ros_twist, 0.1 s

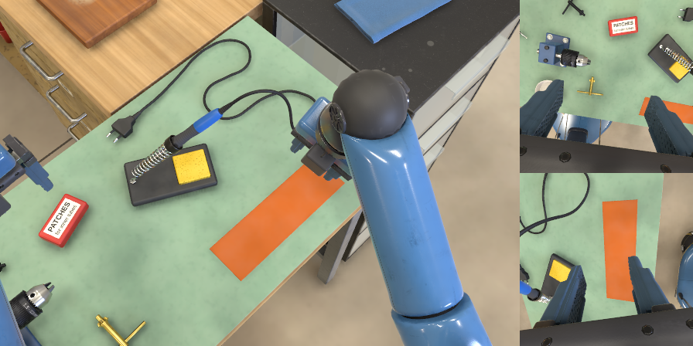R 481 -389 187, 28 -10 -95, -96 -12 -27, 50. L 647 -40 311, 11 -5 -99, 2 -100 5, 94. Camera 282 -67 867, 31 -33 -89, -72 -70 0

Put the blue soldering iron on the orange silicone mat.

right_twist: {linear: {x: 0.185, y: 0.104, z: 0.051}, angular: {x: 0.00, y: -0.38, z: -0.39}}
right_gripper: {position: 0.050}
left_twist: {linear: {x: 0.000, y: 0.000, z: 0.000}, angular: {x: 0.00, y: 0.00, z: 0.00}}
left_gripper: {position: 0.094}
